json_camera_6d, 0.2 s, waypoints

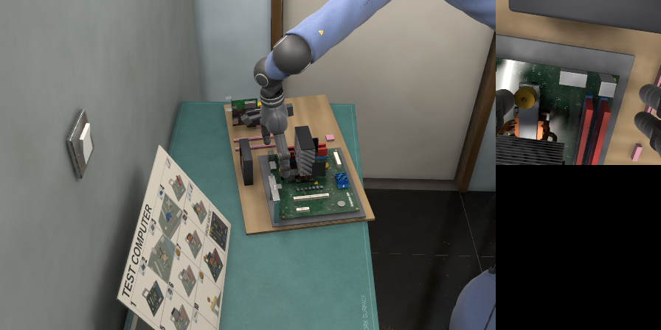R 82 -32 1634, 11 73 67, -21 -65 73, 123, tips 0 -75 176, 15 70 178, -15 70 178. Base. Camera 1939, -3 -74 -67
{"arm": {"position": [0.082, -0.032, 1.634], "rotation": [-0.971, 0.225, -0.078, -0.208, -0.646, 0.735], "gripper": 0.123, "thumb": [0.000, -0.075, 0.176], "index": [0.015, 0.070, 0.178], "middle": [-0.015, 0.070, 0.178]}, "base": [0.000, 0.000, 0.000]}

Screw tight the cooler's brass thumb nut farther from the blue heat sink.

{"arm": {"position": [0.060, -0.031, 1.636], "rotation": [-0.974, 0.217, -0.072, -0.199, -0.650, 0.733], "gripper": 0.120, "thumb": [0.000, -0.072, 0.177], "index": [0.015, 0.070, 0.178], "middle": [-0.015, 0.071, 0.178]}, "base": [0.000, 0.000, -0.001]}
